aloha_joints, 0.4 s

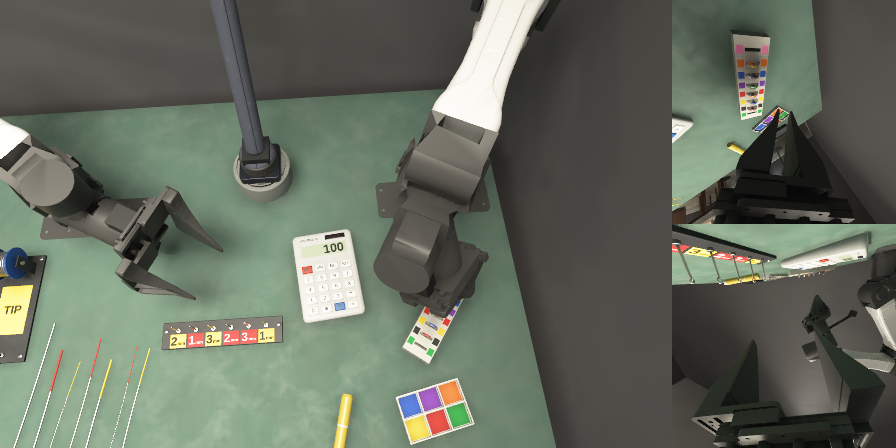R joints 51 -61 173 -11 78 -6, 206 -72 112, 45 88 -18, -89 44 -6, 75. L joints 28 -31 136 55 118 -16, 254 298 108, 49 27 -83, 49 70 52, 13. Camera 393 120 701, -38 1 -92, 6 100 -2
[0.492, -0.540, 2.365, 0.966, 2.058, -0.273, 0.17, 0.883, -1.060, 3.011, -0.198, 1.356, -0.100, 1.00]

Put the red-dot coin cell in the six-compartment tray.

[0.490, -0.446, 2.335, 0.931, 2.093, 0.013, 0.17, 0.883, -1.060, 3.011, -0.198, 1.356, -0.100, 1.00]
